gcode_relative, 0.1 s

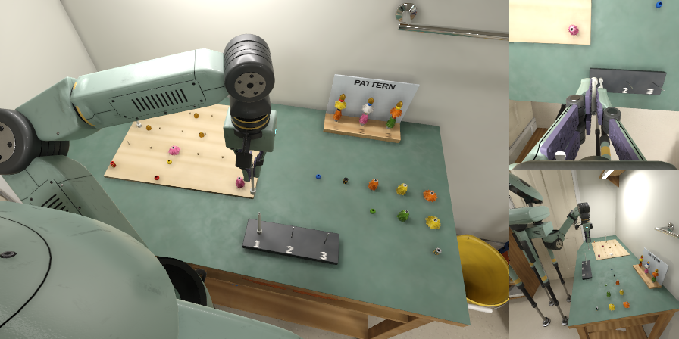R 527 -54 222, 1 1 -100, 8 -100 -1, 5. Base. Camera 178 -151 738, 56 15 -82, 22 -97 -2

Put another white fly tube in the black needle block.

G91 G1 X-8.0 Y-21.3 Z-0.5 A0.0 B0.4 C-1.0 S0.0
